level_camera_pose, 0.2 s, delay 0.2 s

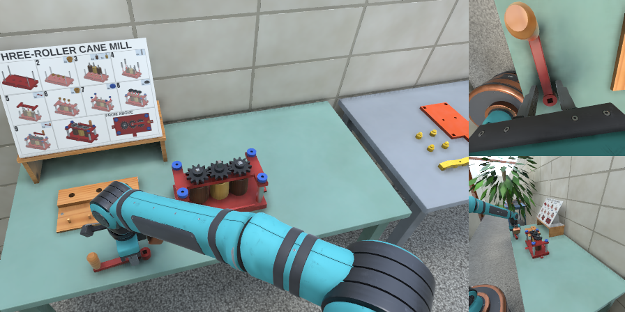R -241 844 441, 0 100 0, -35 0 94, 36. Camera 869, 3 72 69, 100 -4 0
R440711360500600500465500594036

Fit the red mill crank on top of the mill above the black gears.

R440714360
